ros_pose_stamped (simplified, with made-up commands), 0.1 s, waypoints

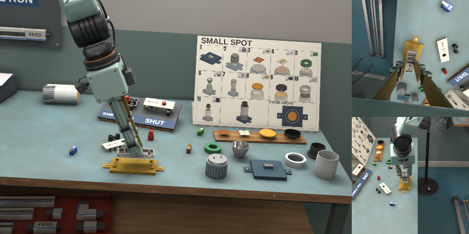R 509 647 74, 34 2 -94, -10 100 -2, 32. Camera 612 -471 688, 0 91 -42, 100 2 6
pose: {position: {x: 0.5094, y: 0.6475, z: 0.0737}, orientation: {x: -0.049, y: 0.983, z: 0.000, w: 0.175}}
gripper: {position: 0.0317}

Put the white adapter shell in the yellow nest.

pose: {position: {x: 0.5043, y: 0.6474, z: 0.0571}, orientation: {x: -0.009, y: 0.982, z: 0.000, w: 0.187}}
gripper: {position: 0.0286}
